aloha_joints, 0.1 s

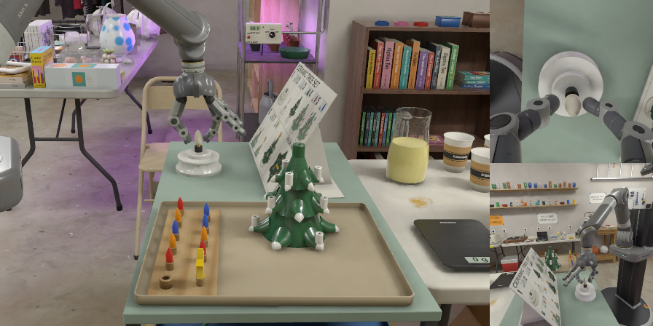R joints -24 31 -7 95 -14 61 13, 615 184 100, 5 -1 -100, 97 -22 5, 31, tips 0 -28 176, 30 124 157, 0 26 178, -30 120 161. Torso joints 674. Base. Camera 193 -1164 555, 36 86 -36, 93 -38 2
[-0.417, 0.538, -0.114, 1.656, -0.242, 1.066, 0.230, 0.20, 0.000, -0.028, 0.176, 0.030, 0.124, 0.157, 0.000, 0.026, 0.178, -0.030, 0.120, 0.161, 0.674, 0.000, 0.000, 0.000]

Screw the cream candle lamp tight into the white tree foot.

[-0.327, 0.531, -0.007, 1.663, -0.285, 1.054, -0.165, 0.20, 0.000, -0.028, 0.176, 0.030, 0.124, 0.157, 0.000, 0.025, 0.178, -0.030, 0.124, 0.157, 0.674, 0.000, 0.000, 0.000]
